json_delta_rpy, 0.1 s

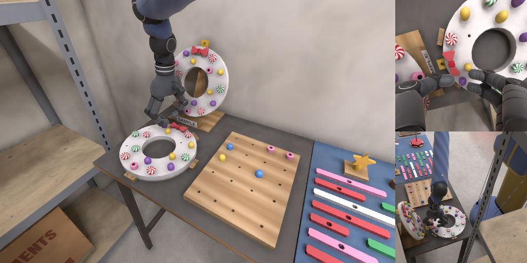R 831 207 867, -3 2 -100, -92 39 4, 24, tips 0 -24 159, 15 23 160, -15 23 160. Base. Camera 366 -137 1263, 70 34 -62, 43 -90 -1

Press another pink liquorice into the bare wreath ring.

{"arm": {"position": {"x": -1.8, "y": -23.6, "z": 1.6}, "rotation": {"roll": 0.0, "pitch": -0.2, "yaw": -2.0}}}
